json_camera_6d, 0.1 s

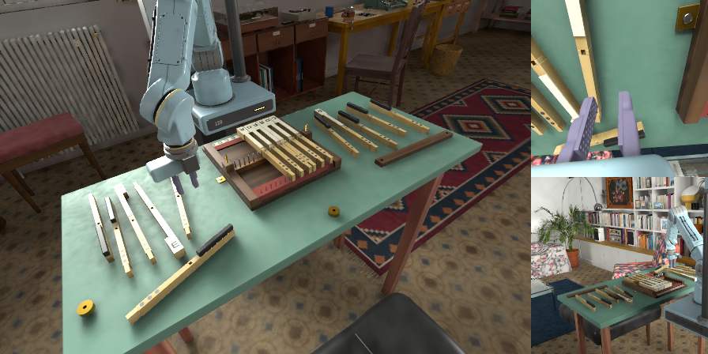R -172 14 648, 7 77 64, 81 -42 41, 26. Base. Camera 479, -8 -77 -63
{"arm": {"position": [-0.172, 0.014, 0.648], "rotation": [-0.578, -0.489, 0.653, 0.812, -0.417, 0.408], "gripper": 0.026}, "base": [0.000, 0.000, 0.000]}

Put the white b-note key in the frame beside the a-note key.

{"arm": {"position": [-0.216, 0.042, 0.633], "rotation": [-0.593, -0.482, 0.646, 0.802, -0.425, 0.419], "gripper": 0.026}, "base": [0.000, 0.000, 0.000]}
